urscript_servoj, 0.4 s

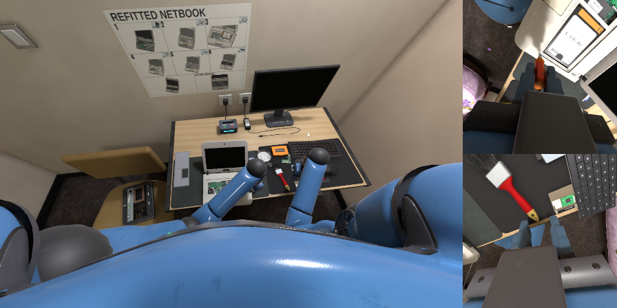R joints 28 -5 115 0 -110 -18, 358 -364 855, -1 1 -100, -18 -98 -1, 32. L joints -53 10 99 0 -109 167, 326 -117 866, 0 0 -100, 92 40 0, 20. Torso joints 705. Base. Head -5 60. Camera 97 -6 1614, 49 -4 -87, -8 -100 0
servoj([0.4921, -0.0873, 2.0071, 0.0038, -1.9278, -0.3057]) # right
rq_move(167) # right
servoj([-0.9331, 0.1825, 1.7253, 0.0008, -1.9094, 2.9126]) # left
rq_move(202) # left
set_torso([0.705])
set_base([0.000, 0.000, 0.0000])
set_head([-0.0809, 1.0515])

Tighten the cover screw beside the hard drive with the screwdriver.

servoj([-0.9311, 0.1801, 1.7235, 0.0010, -1.9054, 2.9268]) # left
rq_move(255) # left
set_base([0.000, 0.000, 0.0001])
